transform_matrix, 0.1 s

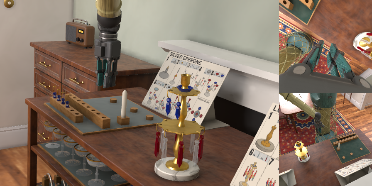R 593 -290 258, 0 0 -100, 35 -94 0, 22. Base. Camera -111 -1728 657, 49 83 -26, 87 -49 7
matrix: 0.937 0.350 0.002 0.593 0.350 -0.937 -0.001 -0.290 0.001 0.001 -1.000 0.258; gripper: 0.022
base: 0.000 0.000 0.000

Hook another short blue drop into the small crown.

matrix: 0.951 0.309 0.030 0.591 0.309 -0.951 0.012 -0.237 0.032 -0.002 -0.999 0.248
